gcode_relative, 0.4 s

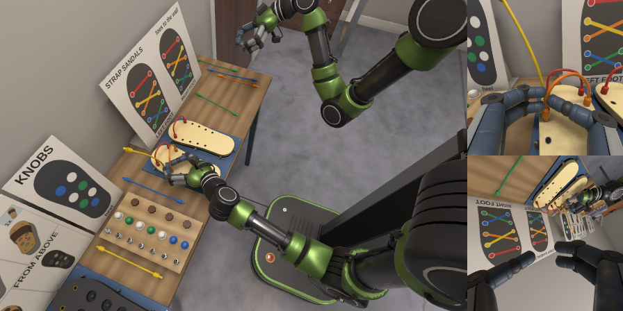R 528 -283 1079, 49 74 -46, -70 65 30, 26, tips 0 -22 129, 12 21 131, -12 21 131. L 610 103 888, 99 3 -17, 0 -99 -17, 1, tips 0 11 130, 12 -7 131, -12 -7 131. Base. Camera 304 363 1586, 16 -46 -87, -93 -37 3

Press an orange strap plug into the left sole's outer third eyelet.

T1 G91 G1 X0.0 Y0.0 Z0.0 A0.0 B0.0 C0.0 S26.5
T2 G91 G1 X0.1 Y0.4 Z-1.5 A0.0 B0.0 C0.0 S0.0
T2 M100 (index) 0.0 1.1 0.0
